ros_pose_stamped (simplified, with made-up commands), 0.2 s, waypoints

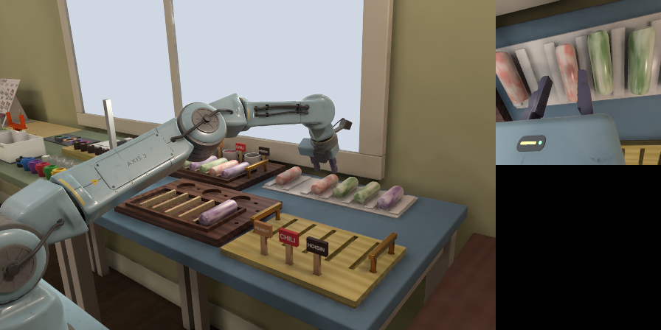R 859 -97 72, 47 1 -88, 5 -100 1, 42. Base. Camera -89 -628 415, 72 63 -29, 65 -76 -5
pose: {position: {x: 0.8592, y: -0.0973, z: 0.0720}, orientation: {x: 0.970, y: 0.025, z: 0.240, w: 0.001}}
gripper: {position: 0.0422}
base: {forward: 0.0000, left: 0.0000, turn_left: 0.000}

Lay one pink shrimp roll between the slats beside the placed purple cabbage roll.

pose: {position: {x: 0.8573, y: -0.0964, z: 0.0625}, orientation: {x: 0.972, y: 0.025, z: 0.233, w: 0.000}}
base: {forward: 0.0000, left: -0.0004, turn_left: 0.000}
